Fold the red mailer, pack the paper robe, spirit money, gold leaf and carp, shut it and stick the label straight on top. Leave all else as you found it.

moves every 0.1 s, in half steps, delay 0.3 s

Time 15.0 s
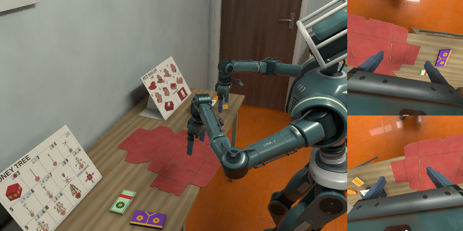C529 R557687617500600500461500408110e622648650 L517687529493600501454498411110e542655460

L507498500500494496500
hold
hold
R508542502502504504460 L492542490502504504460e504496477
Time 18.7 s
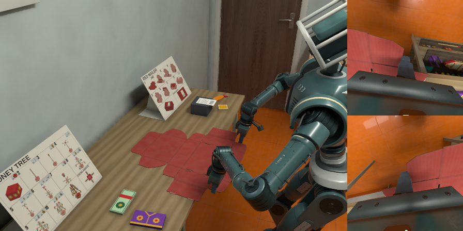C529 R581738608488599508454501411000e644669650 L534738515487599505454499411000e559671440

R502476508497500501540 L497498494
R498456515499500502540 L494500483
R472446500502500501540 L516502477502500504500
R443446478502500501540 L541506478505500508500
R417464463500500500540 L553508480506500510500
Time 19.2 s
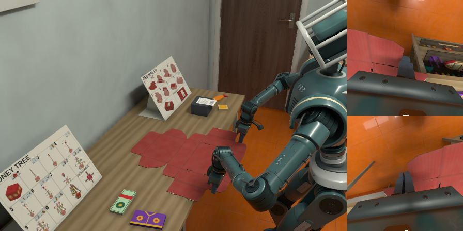C529 R581735609488599507454500411013e646667652 L534738514487599506454500411000e559670438

R406484459500500500540 L554506483506500510500
R401492456501500503540e409508453 L555508486506500510500
R401492456501500503540e412500448 L555510493506500510500
R400492457501500503538 L548510512508500514500
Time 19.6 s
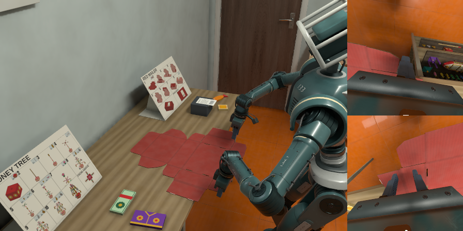C529 R567726604488599507454501411049e630668646 L543739509481598510454500411000e565669430

R403496459502500504500 L541512533509500517500
R415510464 L534514545509500517500
R432528469 L528514551509500517500
R462548482 L527514553508500518500e513548538
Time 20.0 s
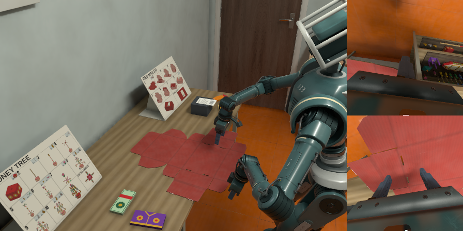C529 R545724594486599508454501411085e611668633 L554741510472595515454500411000e570673429

R489558496 L524512554508502518500e512546539
R499548502501498503500 L520512553509502517500e514544539
R501530503 L511510548508500514500e515538537
R502520501 L497506537506500510500e506524529
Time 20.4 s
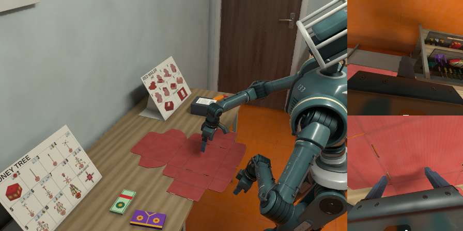C529 R533731589486599508454501411100e604671623 L560744521459589521454500411000e573683437

R502520501 L483502529503500506500e497510521
R508530502500500496500 L474500524502500504500e492504518
R512540503 L474500520502500504500
R514542504501502494500 L481500512
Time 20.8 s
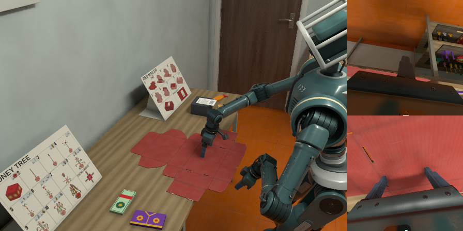C529 R533736589484598508455500411099e605672623 L561746530451583525454500411000e574689444

hold
hold
hold
R511542504 L498472499
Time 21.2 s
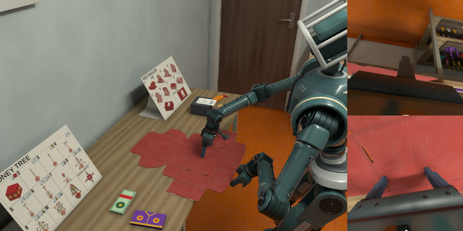C529 R533736589484598508455500411099e605672623 L557746534449582526454500411000e573690446

R512542507 L494444499
L486434504
L476436509
L464440518e468484516
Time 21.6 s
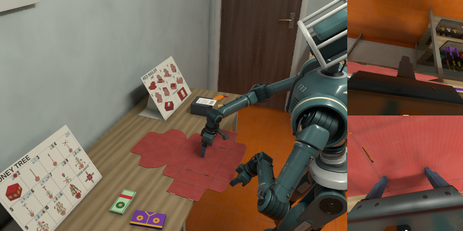C529 R533736589485599508455500411099e605672623 L557741534449582526454500411000e572688445

L454448524
L442460528
L435474531
L431488534
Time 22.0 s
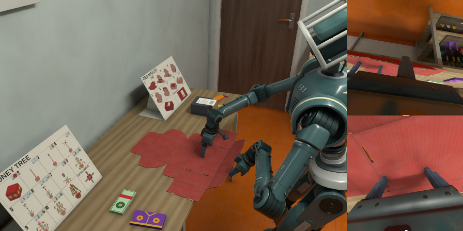C529 R533736589485598508455500411099e605672623 L553728535449582526454500411000e567685448

R512540507 L433500535
L437516532
L439530529498500499500
L453536521494500487500e481494533
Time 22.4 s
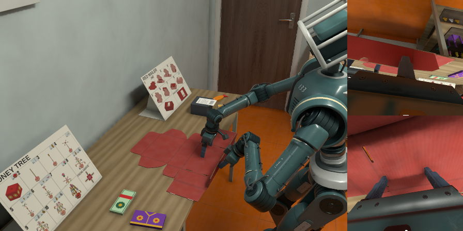C529 R533736589485599508455500411099e605672623 L541724542449582526454500411000e562684454

L466536515486498473500
L476534509480498463500
L480536507479500457500
R510542506501500494500 L483534506485500470500
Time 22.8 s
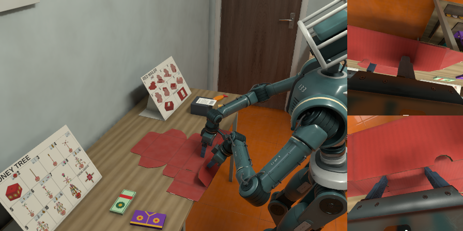C529 R533736589485598508455500411099e605672623 L531729547455586523454500411000e558683461

hold
R495506501500500500500 L497504501502500501500
hold
hold
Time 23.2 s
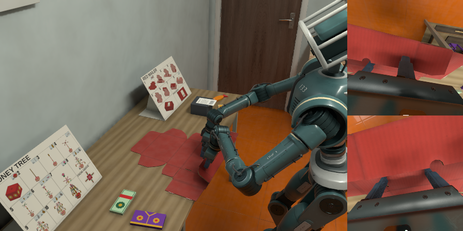C529 R533736589484598508454500411099e605672623 L529730548476596513454500411000e554681468

hold
hold
L500510500498500499500
R501508503
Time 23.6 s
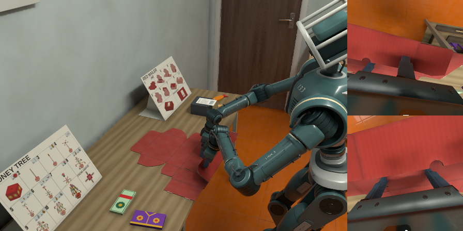C529 R532736589484598508454500411100e605672623 L528729548475596514454501411000e554681467

R503520502499504497500
R508534502500506493500
R508536502 L495514501501502505500
L486518504503506511500
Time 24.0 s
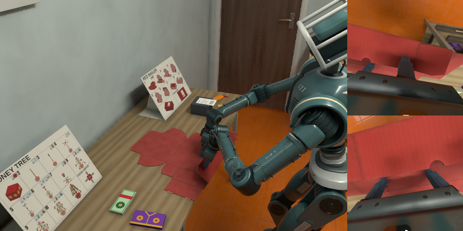C529 R532736589484598508454500411100e605672622 L528729548475596514454501411000e554681467

R508536502 L486516504
R510536503500504496500
hold
hold
